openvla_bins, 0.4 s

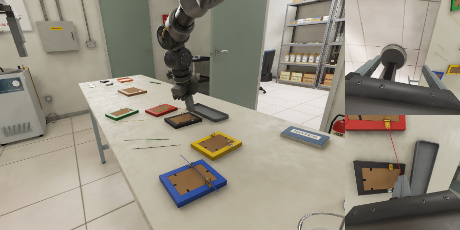R 75 -27 736, 27 79 55, 60 -58 55, 0. L -377 -125 371, 6 93 37, 93 -19 32, 110. Camera 293, -6 -93 -37

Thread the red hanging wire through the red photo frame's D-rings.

119 128 139 128 127 126 6 128 128 128 128 128 128 255
